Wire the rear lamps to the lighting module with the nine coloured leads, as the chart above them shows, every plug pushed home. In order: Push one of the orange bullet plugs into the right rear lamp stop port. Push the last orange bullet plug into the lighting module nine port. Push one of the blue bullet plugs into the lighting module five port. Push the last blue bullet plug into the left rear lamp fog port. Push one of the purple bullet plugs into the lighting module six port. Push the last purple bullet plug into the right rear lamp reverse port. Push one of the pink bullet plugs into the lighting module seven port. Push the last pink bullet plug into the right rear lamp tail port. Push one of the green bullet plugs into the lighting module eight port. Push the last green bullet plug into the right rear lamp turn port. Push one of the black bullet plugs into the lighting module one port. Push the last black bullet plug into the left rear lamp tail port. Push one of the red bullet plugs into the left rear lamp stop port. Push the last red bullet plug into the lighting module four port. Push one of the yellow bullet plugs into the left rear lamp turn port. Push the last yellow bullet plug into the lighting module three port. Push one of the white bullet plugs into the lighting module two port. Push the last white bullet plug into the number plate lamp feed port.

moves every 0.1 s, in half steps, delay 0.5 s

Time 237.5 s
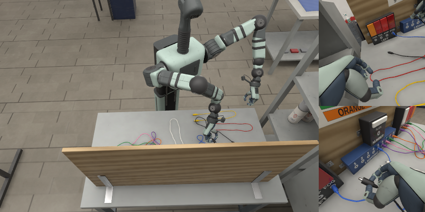C554 R569778383543570443410533473003t512527591i515547592m505538553r492536546e540685415 L634773452460591488471500596010t514477591i514444592m505464563r492466556e639675525

R498526480t504520489
R498508494
hold
hold
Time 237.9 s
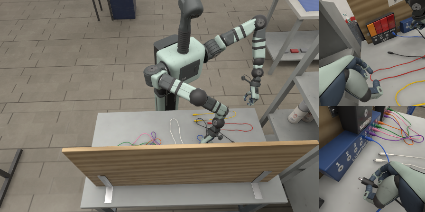C554 R564798373526578443406534503003t512527591i515547592m505538553r492536546e540704408 L634773452460591488470500596010t514477591i514444592m505464563r492466556e639675525

hold
hold
R499498498
hold
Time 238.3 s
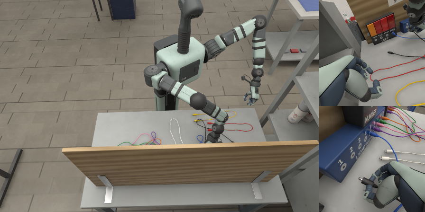C554 R564802371526578443406534503003t513527591i515547592m505538553r492536546e540707408 L634773452460591487471500596010t514477591i514444592m505464563r492466556e639675525

R500498500
hold
hold
hold
R493498490502502499500
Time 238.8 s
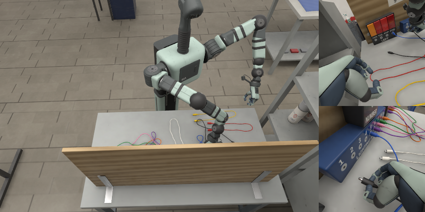C554 R564801370527578443406534503003t513527591i515547592m505538553r492536546e540707408 L634773452460591487470500596010t514477591i514444592m505464563r492466556e639675525

R491498480504504499500
R490496472504506499500
R490496472
R490496472502504499500
R492498474502504499500
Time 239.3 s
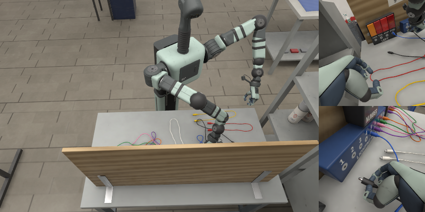C554 R565801370526578443406534503003t513527591i515547592m505538553r492536546e541707408 L634773452460591487470500596010t514477591i514444592m505464563r492466556e639675525

R494498477502504499500
R496498481
R497498485
R498498490
